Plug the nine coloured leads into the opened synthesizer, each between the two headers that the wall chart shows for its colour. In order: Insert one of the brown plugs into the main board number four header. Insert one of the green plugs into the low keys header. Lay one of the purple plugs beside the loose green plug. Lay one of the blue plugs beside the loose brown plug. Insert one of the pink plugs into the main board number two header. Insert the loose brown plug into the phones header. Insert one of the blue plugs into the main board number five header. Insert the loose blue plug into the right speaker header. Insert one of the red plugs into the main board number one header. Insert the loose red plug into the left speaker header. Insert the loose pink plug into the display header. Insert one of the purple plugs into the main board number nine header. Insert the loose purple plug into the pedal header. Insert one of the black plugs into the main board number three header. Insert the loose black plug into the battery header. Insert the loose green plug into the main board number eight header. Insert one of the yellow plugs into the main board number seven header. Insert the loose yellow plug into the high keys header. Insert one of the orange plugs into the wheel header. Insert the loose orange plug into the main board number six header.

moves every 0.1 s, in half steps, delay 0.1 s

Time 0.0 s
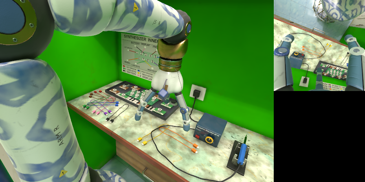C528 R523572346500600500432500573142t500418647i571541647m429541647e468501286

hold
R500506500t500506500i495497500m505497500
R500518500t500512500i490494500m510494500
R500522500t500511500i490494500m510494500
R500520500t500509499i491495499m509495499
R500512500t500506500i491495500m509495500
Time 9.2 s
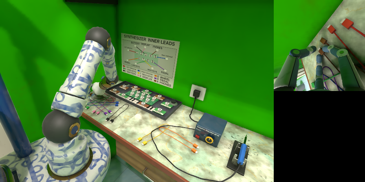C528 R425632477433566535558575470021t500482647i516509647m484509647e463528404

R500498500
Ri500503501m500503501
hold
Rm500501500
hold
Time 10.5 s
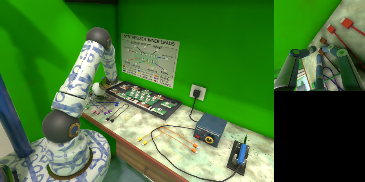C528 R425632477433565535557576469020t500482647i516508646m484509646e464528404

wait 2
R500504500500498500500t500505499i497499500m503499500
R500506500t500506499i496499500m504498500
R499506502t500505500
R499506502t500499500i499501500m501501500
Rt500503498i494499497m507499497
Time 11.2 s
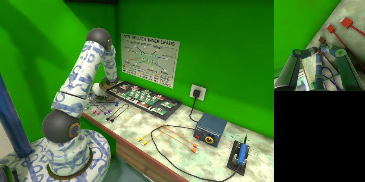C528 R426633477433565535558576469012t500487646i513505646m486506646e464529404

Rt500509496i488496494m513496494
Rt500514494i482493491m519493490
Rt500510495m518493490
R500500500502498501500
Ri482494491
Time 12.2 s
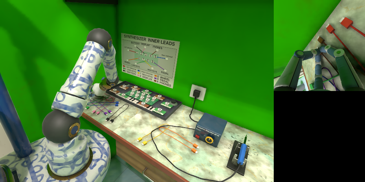C528 R425634477433565535558576470004t500495642i512502645m488503645e464529405

R508468497513490477500m520493489
R523460490515484467500t500506496
R555460479516480459500
R588466467518476453500
R608474460516474453500
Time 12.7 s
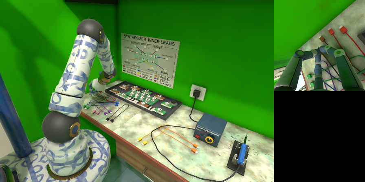C528 R432626475446576536578561486004t500496642i512502645m488502646e458519396

R615480459514474454500
R617486457510476457500t500506497
R615490457510478459500
R617490457510476457500
R618490460510476457500
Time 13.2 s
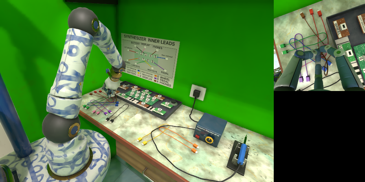C528 R462621464472588538596525513004t500496643i512502645m488502646e457511383

R618488466508476456500
R620488472508476456500
R622486483509476454500
R621486498508476452500
R611484528504474450500
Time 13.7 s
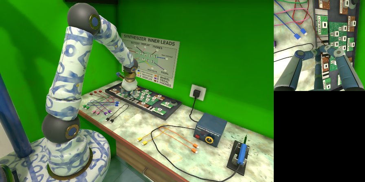C528 R495617456499590543592485535003t500496643i512502645m488502646e461509377

R596484556502474451500
R577498566500476451500
R558512561497478452500
R534524545495480457500
R516530525497484464500
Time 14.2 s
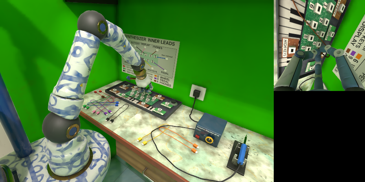C528 R520616468527584546567449555003t500496643i512502645m488502646e464515386

R506526511499490474500
R502518505499494485500
R501510503498498493500
hold
R500500500501500498500
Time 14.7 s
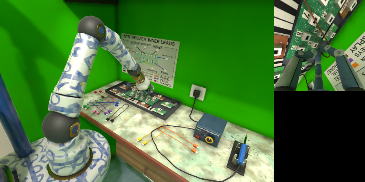C528 R523621472539579547550439561003t500496643i512502645m488502646e461518394

hold
hold
hold
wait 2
R500510500499500502500
R501518498
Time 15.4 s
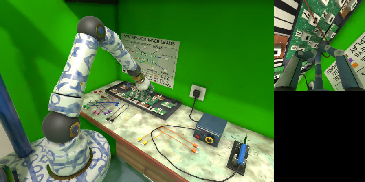C528 R523621472539579548549438561003t500496643i512502645m488502646e460518394

R504516500
R506510502
R504508501
R500510500i480494489
R500512500
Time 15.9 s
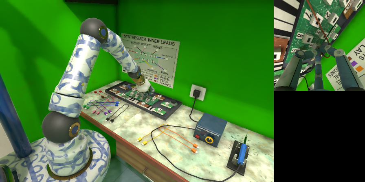C528 R523624472539579548550439561003t500496642i512502645m488502646e462520395

R501514503
R501512503497500501500
hold
hold
R502516501t500506496i478492486m522491486
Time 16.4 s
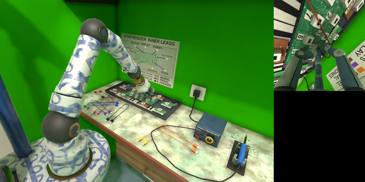C528 R523625472539579547550439562003t500497642i512502646m488503646e462520396

R502520501t500508495i476491484m524491484
Rm524490484
R501512503
Rt500508495i476491485
hold
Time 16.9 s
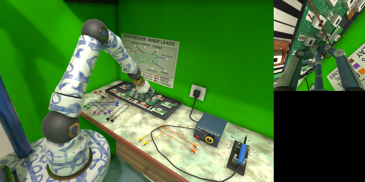C528 R523626472539579547550439562002t500497641i512502645m488503645e463521396

Rt500506496i482493489m518492489
R502506501t500502499i493497497m507497497
R500502500t500499500i501500500m499500500
R500502500500500500500t500498500i501500500m499501500
R500502500t500498500i501501500m499501500
Rt500497501i501501500m499501500
Rt500492502i504504500m496503500
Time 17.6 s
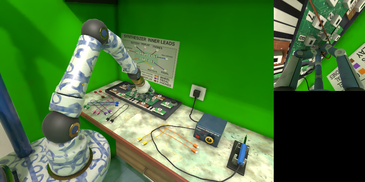C528 R523626472539579547550439562007t500496641i514503646m486504646e463521396

Rt500489503i504506500m496506500
Rt500490503m497505500
Rt500493503i501503501m499503501
R501498498t500495502i500502501
R493490491
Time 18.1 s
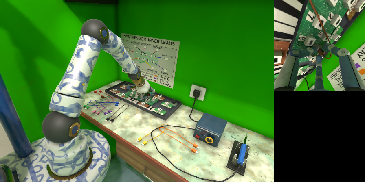C528 R523626472539579547550439562022t500483645i518509646m482509646e463521396

R486480482
R482470476m500501500
R481464478499500502500
R487456484494500504500
R489448489487500510500
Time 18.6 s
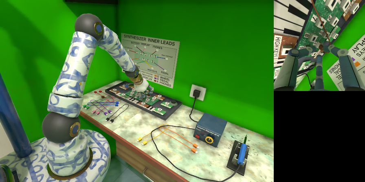C528 R519620468538579547550439562025t500480646i518510647m482510647e459516390

R474438490480502518500
R452436486474502524500
R421452482468502526500
R398474480465502529500
R385490481464502531500
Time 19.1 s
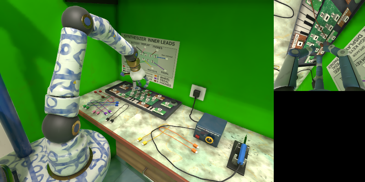C528 R508606463524592531559460570025t500480646i518510647m482510647e451511385

R381500480465502529500
R381508480467502530500
R381512480467502530500t500502500i498499500m502499500e481514527
R381514482467500530500t500504498i494497497m506496497
R381516482467500530500t500501500i498499500m502499500
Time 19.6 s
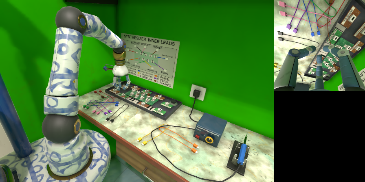C528 R476606457499600502566499575024t500481646i517510647m482510647e446512388

R381518480465502529500
R383522481464502531500i502501501
R395530483464502531500
R413536486467502530500
R443544491473502526500
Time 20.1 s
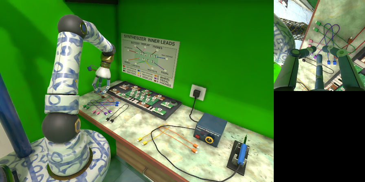C528 R445611451474592472562539568021t500482646i516509646m484509647e443519398

R474546496478502519500
R492538499483500515500
R497526501491500512500
R498512499496500505500
hold
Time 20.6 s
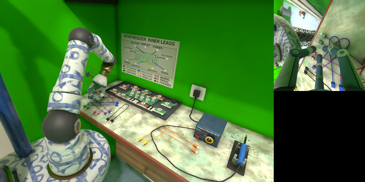C528 R437621450459580456554560559021t500482646i516509646m484509647e445529409

hold
hold
hold
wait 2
R491508490497500503500
R479516481493498508500
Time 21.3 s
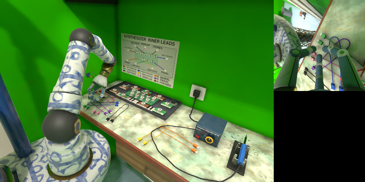C528 R436622449459579455554561558021t500482646i516509646m484509647e445530410

R474524477489496511500
R474528477487496512500
R481528482488498508500
R489522489493498506500
hold
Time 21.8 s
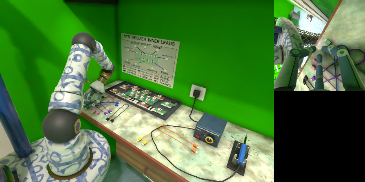C528 R430628444454571447547570553021t500482646i516509646m484509647e446534413

R499502497499500502500
hold
R500500500
hold
R500504500
R500508500
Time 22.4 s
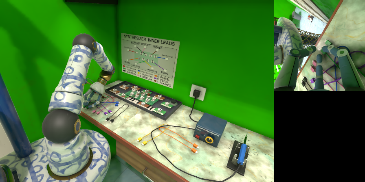C528 R430629443453570446546571553021t500481646i516509646m484509647e446535414

R500508500e492506505
R500508500
R500508500
R501510498
R500510500
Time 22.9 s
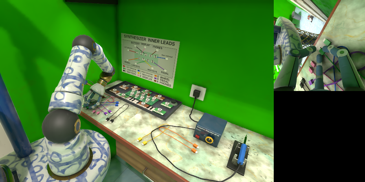C528 R430632443453570446546572553021t500482646i516509646m484509647e445537415

R500508500
R500498500
Ri500502501
Ri500502501m499502500
hold
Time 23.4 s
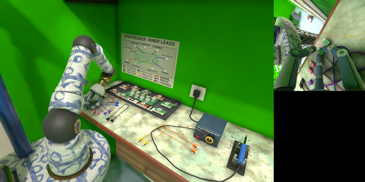C528 R430632443453570446546571553020t500481646i516509646m485509647e445537415

hold
hold
R504496495501498498500
R507494492
R508496490
R507502492501500498500
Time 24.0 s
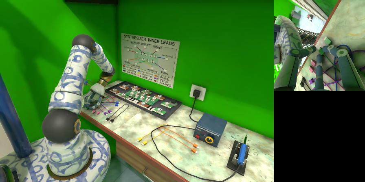C528 R431631442454571446546571554021t500482646i516510647m484509646e445536415

R503504497
R500504500
Ri501500500
Ri501500500
hold
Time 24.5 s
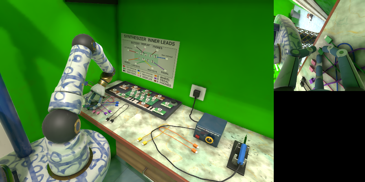C528 R432632442455571446546570554021t500481646i515509646m484509646e445536414

hold
R499504502493502506500t500504500i496498500m504498500
R499508502489504513500
R501510503t500504500
R502508501497502503500t500501500i499501500m501502500
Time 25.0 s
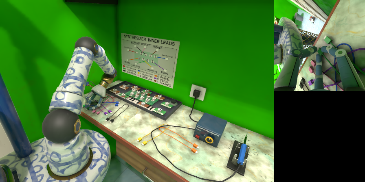C528 R432633442450566444543575550014t500485646i514505646m486505646e447539417

Rt500503498i494500497m505501498
Rt500507496i488497494m511497495
Rt500512494i483494490m517494491
Rt500509495
Rt500505497
